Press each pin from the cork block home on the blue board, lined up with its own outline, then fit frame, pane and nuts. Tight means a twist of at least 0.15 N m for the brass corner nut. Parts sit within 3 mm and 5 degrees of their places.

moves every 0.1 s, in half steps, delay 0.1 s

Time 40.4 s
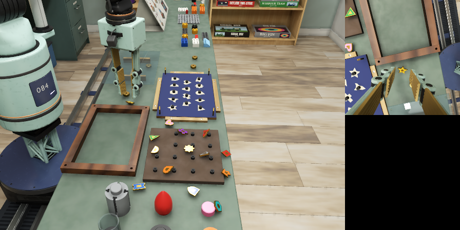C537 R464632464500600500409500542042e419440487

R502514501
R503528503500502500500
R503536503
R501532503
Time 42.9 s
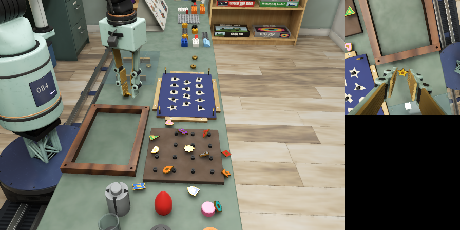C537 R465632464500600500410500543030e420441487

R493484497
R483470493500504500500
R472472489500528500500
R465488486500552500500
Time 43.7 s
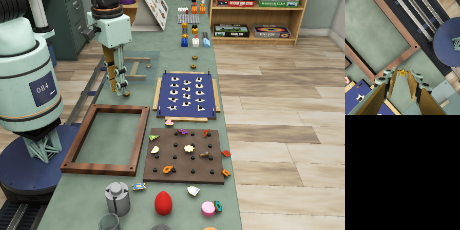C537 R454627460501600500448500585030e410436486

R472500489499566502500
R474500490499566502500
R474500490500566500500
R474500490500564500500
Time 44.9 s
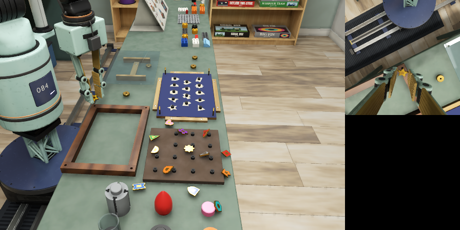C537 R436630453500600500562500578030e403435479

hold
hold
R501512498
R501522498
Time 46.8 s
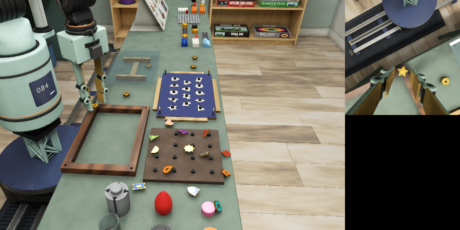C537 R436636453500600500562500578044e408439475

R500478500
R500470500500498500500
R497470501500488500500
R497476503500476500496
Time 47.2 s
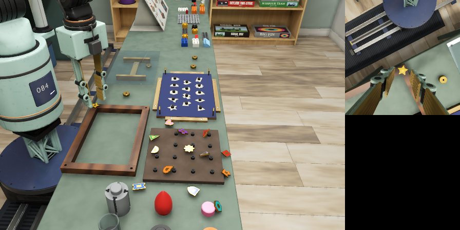C537 R436631453500600500561500579044e403435479

R496484505500464500500
R493492508500460500500
R496500505500474500500
R499500502
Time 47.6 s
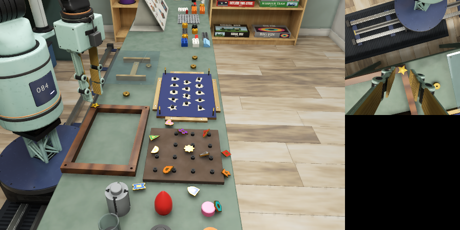C537 R435628454500600499538500592040e401433481

hold
hold
R500514500501500503500
R503528499
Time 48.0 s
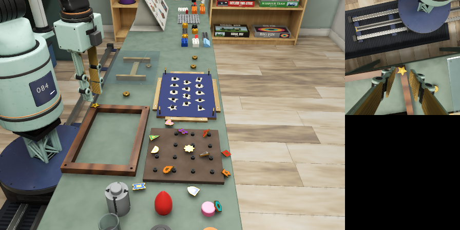C537 R435629454500600500537500593040e402434480

R503536499501500503500
R500530500
R500524500
R500516500
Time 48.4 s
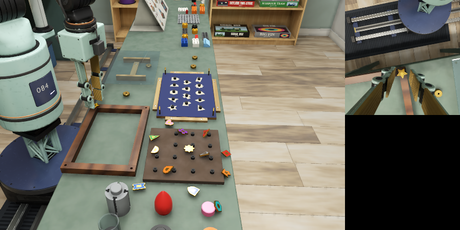C537 R435636454498600500537500593040e408438476

R500508500
hold
hold
R500500500500500500460
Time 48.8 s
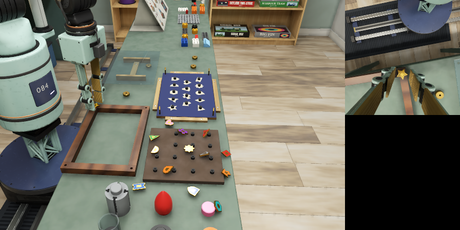C537 R435637454499600500537500593040e409439475

hold
hold
hold
hold
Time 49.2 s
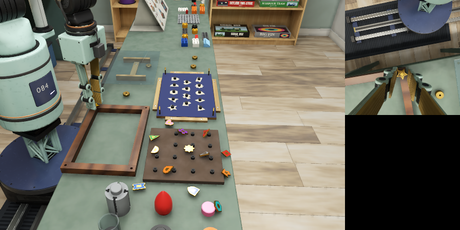C537 R435637454499600500537500593029e409439475

hold
R500498500
R500490500
R500480500
R500468500
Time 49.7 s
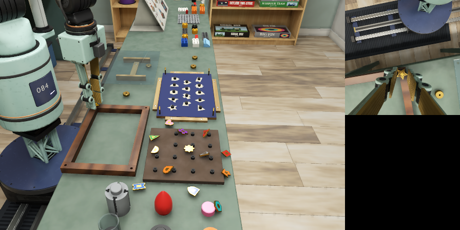C537 R435635454499600500537500593028e407438477

R500466500
R500472500
R502484501
hold
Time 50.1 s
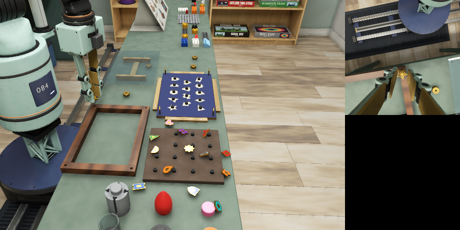C537 R435629454499600500537500593028e402434481

hold
hold
hold
R515492500500502500500
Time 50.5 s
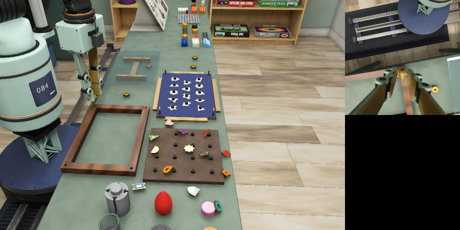C537 R436628454499600500537500593028e402434481

R535486499500504500500
R565488500500512500500
R591496498498522499500
R611500502499528497500
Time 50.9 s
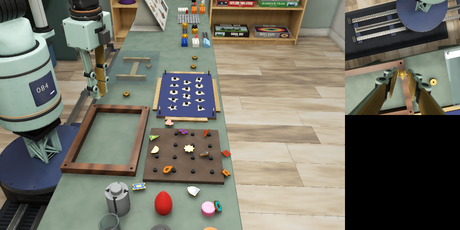C537 R446626454498600500544501590028e408435484

R622500502500534496500
R625500501500538494500
R625502501500538494500
R625502501500538494500
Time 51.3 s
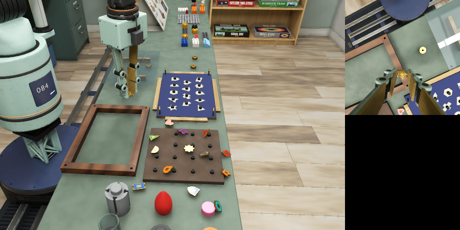C537 R472626454497600499566502575028e421442485

R625504501500536494500
R610510501500528494500
R589520499499520493500
R554528500499512493500
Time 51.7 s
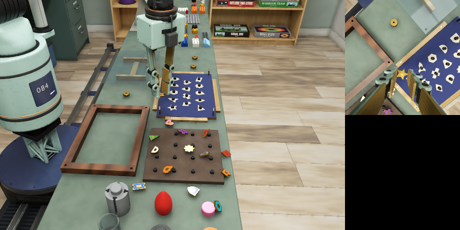C537 R497628455497600500582502557028e435451486

R520530499
R503520499500502494500
hold
hold
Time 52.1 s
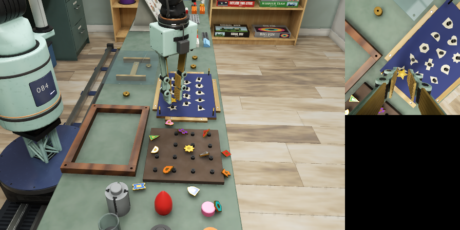C537 R502633455500600500584500554028e437453485

hold
R501510498
R501518498
R501520498
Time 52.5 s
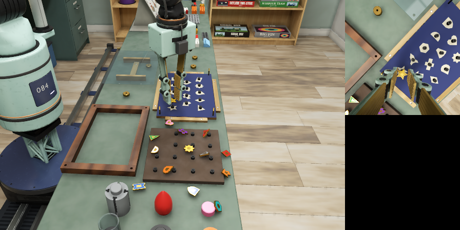C537 R502634455501600500584500554028e438454484

R498514499
R500512500
R500514500
R500518500
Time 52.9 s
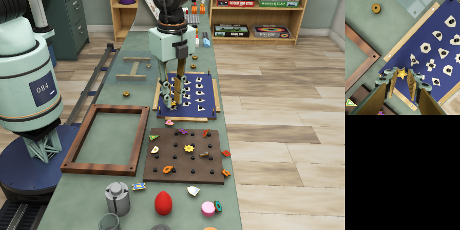C537 R502636455501600500584500554028e439455484

R500522500
hold
hold
R500508500
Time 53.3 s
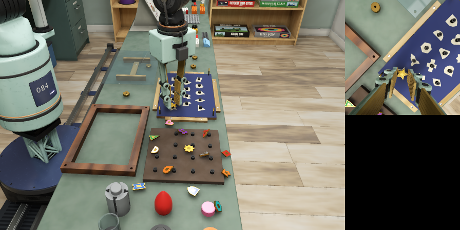C537 R502637455500600500584500554028e440456483

R500504500500500500510
R500504500500500500507
hold
hold
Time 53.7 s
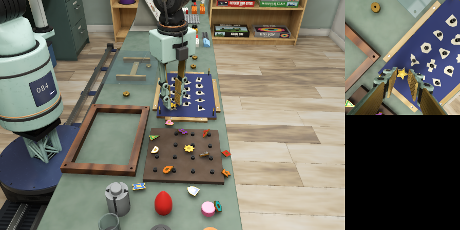C537 R502638455500600500584500554037e440456483

R500496500
R501480498
R500466496500502500500
R497458481500520500500
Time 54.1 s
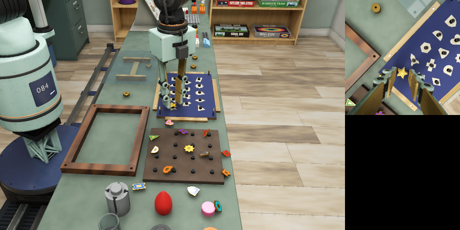C537 R502634454500600500585500553036e438454484

R495460465500540500500
R495472455500554500500
R493486452500558500500
R494496450500560500497
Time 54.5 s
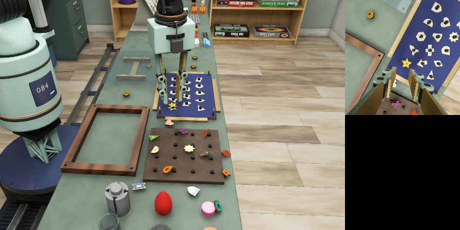C537 R501627445501600500598499519036e433452480

R492502451500560500497
R491506447498558499500
R493512448498552499500
R495520465498532499500
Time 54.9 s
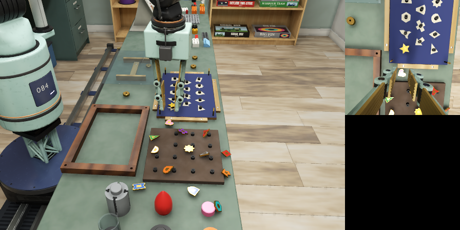C537 R499629434501600500597499475033e433454474

R498524484498512499500
R500516496
hold
hold
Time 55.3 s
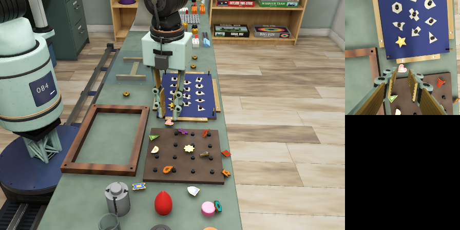C537 R499632432501600500595499470033e434456472

hold
R500514500
R502528501499500502500
R502534501
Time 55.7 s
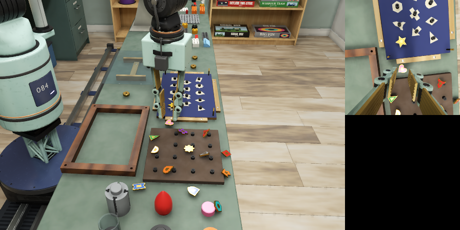C537 R499635432501600499595499470033e436458471

R499530502
R500522500
R500516500
R500508500
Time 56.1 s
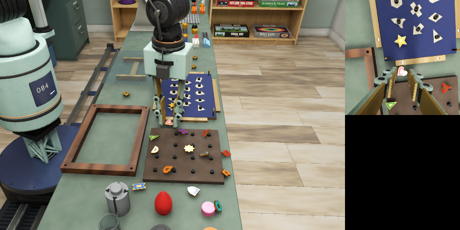C537 R499640432500600499595500470033e439461470

hold
hold
R500500500500500500467
hold
hold
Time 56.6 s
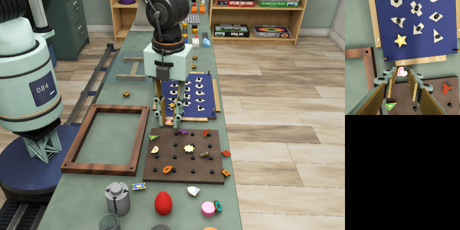C537 R499641432500600499595500470030e439461469

hold
hold
hold
R499496502
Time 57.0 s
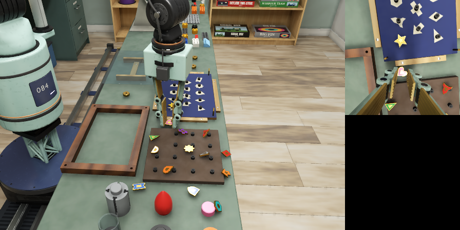C537 R499641432500600499595500470025e439461469

R499490502
R500480500
R500468500
R500466500
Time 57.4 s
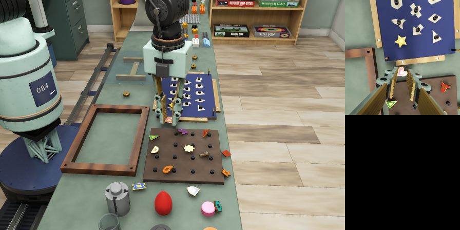C537 R499636432500600499595499470025e437458471

R500472500
R500484500
hold
hold
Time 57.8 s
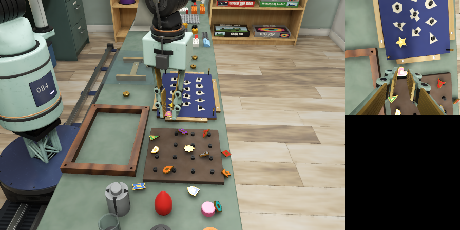C537 R499632432500600499595499470025e434456472

R501500498
hold
R500500500
R499498502
R501484507
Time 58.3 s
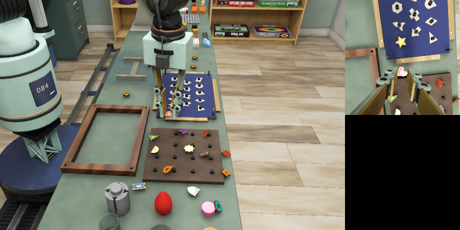C537 R499632432500600499595500470025e434456472

R505470519500496500500
R512472544500474500500
R519484566499448502500
R519496570501436503500
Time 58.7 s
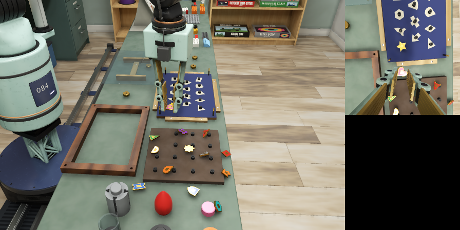C537 R501627439501600499599499483025e433452479

R517498565501434503500
R517500559504434501500
R516500556504434501500
R515500554503434499500
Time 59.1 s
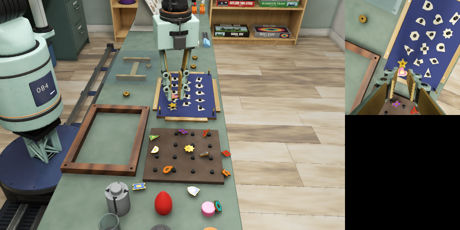C537 R505627453499600498594501534025e436452487

R514500551503432499500
R512500550502432501500
R512500550504434501500
R514500551504434501500
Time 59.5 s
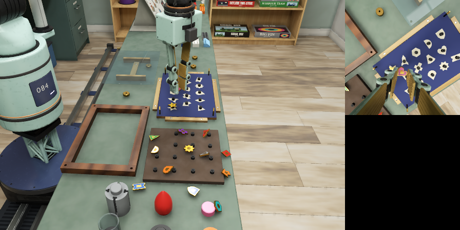C537 R508627465500600498565501576025e438451493

R515500549502432501500
R515502549502434501500
R512500550502434501500
R513500553502432501500
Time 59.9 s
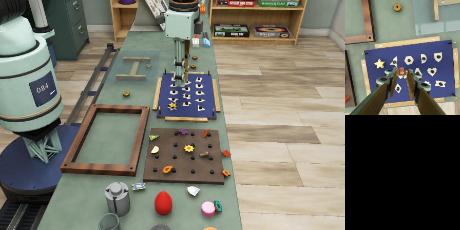C537 R511627476499600499519501598025e440451499

R515498554502432501500
R516500556502434501500
R517504561504434501500
R517510565504436500500
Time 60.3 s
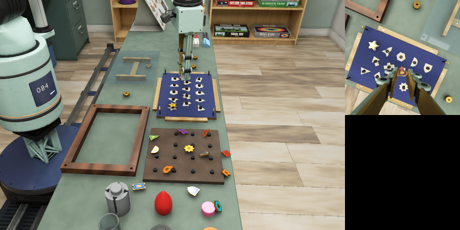C537 R514627488499600499467501595025e442451507

R518518563503440499500
R511526541503462499500
R504530517503484499500
R499520502
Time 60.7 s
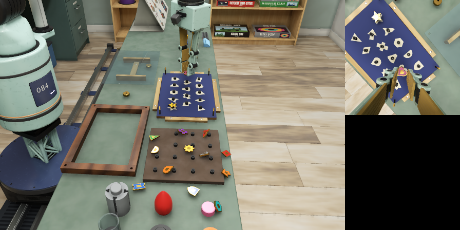C537 R517631499498600499436500577025e446454511

hold
hold
R500500500
R500502500
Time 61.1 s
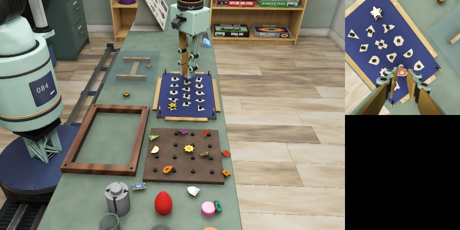C537 R517633499499600500435499576025e446454511

R502510501
R503516499500502500500
R501518498
R500512500
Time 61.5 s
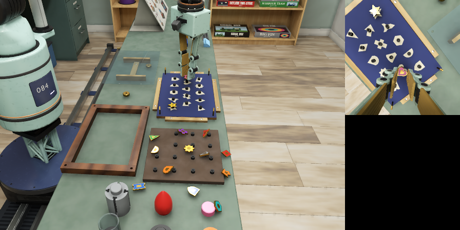C537 R517636499499600500436499577025e448456510

R500512500
R500516500
R500518500
R500522500
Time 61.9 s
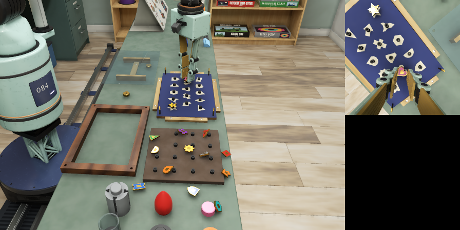C537 R517637499499600500436500577025e449457510

hold
hold
hold
R500508500
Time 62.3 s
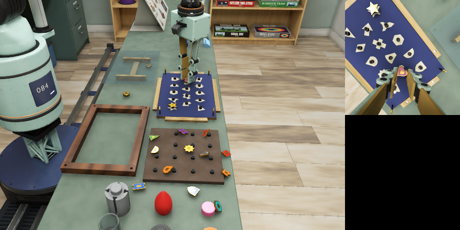C537 R517638499499600500436499577025e450457510

R500504500500500500510
R500504500500500500507
hold
R500502500
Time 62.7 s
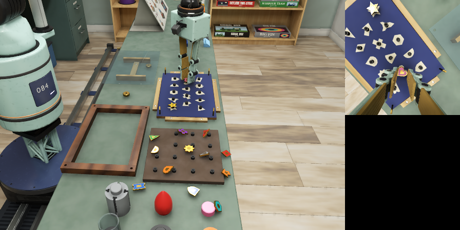C537 R517638499499600500436499577033e450458510

R500496500
R500478500
R499460493500504500500
R489448463500524500500
